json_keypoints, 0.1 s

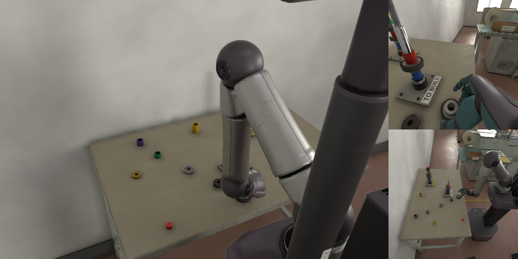R 433 -50 814, 55 0 -83, 0 -100 0, 48, tips 15 4 124, 15 89 125, 7 44 74, -10 40 66, -21 39 59. Camera -259 401 1605, 77 -29 -57, -35 -94 1
{"arm": {"points": [366.0, -49.7, 914.0, 432.6, -15.9, 814.2, 432.5, -83.5, 814.2], "thumb": [15.3, 3.9, 124.3], "index": [15.2, 89.0, 125.4], "middle": [6.5, 44.0, 73.9], "ring": [-9.6, 40.4, 65.6], "little": [-20.9, 39.4, 59.1]}}

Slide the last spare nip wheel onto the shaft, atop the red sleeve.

{"arm": {"points": [365.7, -50.7, 891.2, 432.3, -18.9, 791.3, 432.2, -82.6, 791.3], "thumb": [15.3, 5.6, 124.4], "index": [15.2, 87.8, 125.5], "middle": [6.5, 43.0, 73.9], "little": [-20.7, 39.4, 59.2]}}
